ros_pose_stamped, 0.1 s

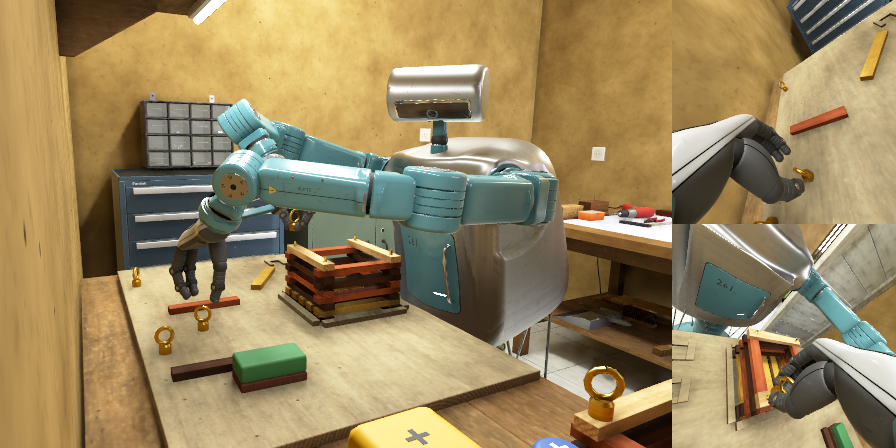R 504 2 168, 0 0 -100, -70 71 0, 9, tips 16 34 124, 21 58 125, 4 57 125. L 707 95 81, 0 0 -100, -50 87 0, 38, tips 15 -20 124, 21 -73 125, 4 -73 126. Base. Camera 877 891 338, -46 -87 -18, -89 46 1
right_pose: {position: {x: 0.5043, y: 0.0016, z: 0.1675}, orientation: {x: 0.379, y: -0.925, z: -0.001, w: 0.002}}
right_gripper: {position: 0.0086}
right_thumb: {thumb_x: 0.0157, thumb_y: 0.0342, thumb_z: 0.1239}
right_index: {index_x: 0.0211, index_y: 0.0583, index_z: 0.1251}
right_middle: {middle_x: 0.0042, middle_y: 0.0573, middle_z: 0.1247}
left_pose: {position: {x: 0.7070, y: 0.0952, z: 0.0812}, orientation: {x: -0.258, y: 0.966, z: 0.002, w: 0.000}}
left_gripper: {position: 0.0383}
left_thumb: {thumb_x: 0.0149, thumb_y: -0.0201, thumb_z: 0.1242}
left_index: {index_x: 0.0207, index_y: -0.0735, index_z: 0.1253}
left_middle: {middle_x: 0.0037, middle_y: -0.0733, middle_z: 0.1257}
base: {forward: 0.0000, left: 0.0000, turn_left: 0.000}

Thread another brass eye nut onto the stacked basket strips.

right_pose: {position: {x: 0.5050, y: 0.0089, z: 0.1551}, orientation: {x: 0.400, y: -0.916, z: 0.001, w: -0.002}}
right_gripper: {position: 0.0000}
right_thumb: {thumb_x: 0.0165, thumb_y: 0.0455, thumb_z: 0.1201}
right_index: {index_x: 0.0203, index_y: 0.0499, index_z: 0.1221}
right_middle: {middle_x: 0.0046, middle_y: 0.0529, middle_z: 0.1229}
left_pose: {position: {x: 0.7068, y: 0.0950, z: 0.0817}, orientation: {x: -0.258, y: 0.966, z: 0.002, w: 0.001}}
left_gripper: {position: 0.0384}
left_thumb: {thumb_x: 0.0151, thumb_y: -0.0207, thumb_z: 0.1243}
left_index: {index_x: 0.0207, index_y: -0.0731, index_z: 0.1252}
left_middle: {middle_x: 0.0037, middle_y: -0.0729, middle_z: 0.1257}
base: {forward: -0.0001, left: 0.0001, turn_left: 0.000}
